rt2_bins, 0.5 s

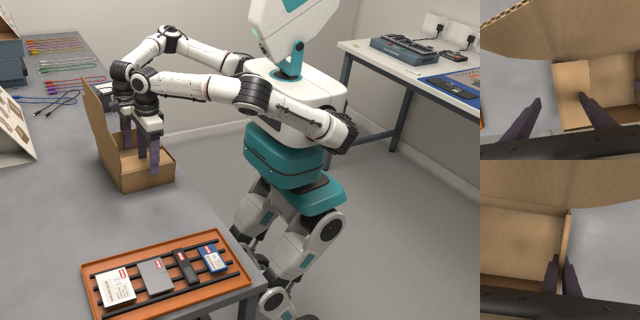R 488 -280 907, 0 0 -100, 0 -100 0, 9. L 499 -47 971, 0 0 -100, 0 -100 0, 85. Base. Camera 886 1015 1708, -47 -70 -54, -85 51 8

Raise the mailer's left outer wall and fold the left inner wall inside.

0 128 128 128 128 128 128 255 128 128 85 128 128 128 142 128 128 128
